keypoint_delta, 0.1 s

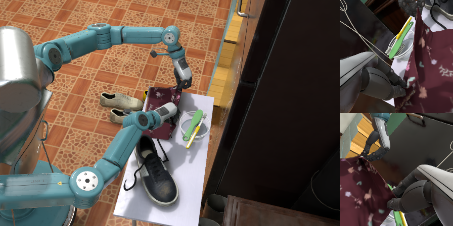R 79 1090 812, 32 91 25, 72 -41 57, 0, tips 14 40 125, 22 48 125, 6 49 126. L 118 1119 1005, 0 100 2, -64 -2 77, 0, tips 13 -38 125, 22 -48 125, 4 -48 126. Camera 1807, 5 79 61, 100 -6 0

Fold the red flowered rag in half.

R493505502t503526489i497483492m499490495 L496501494491498521496502514t504472488i497517492m501509495
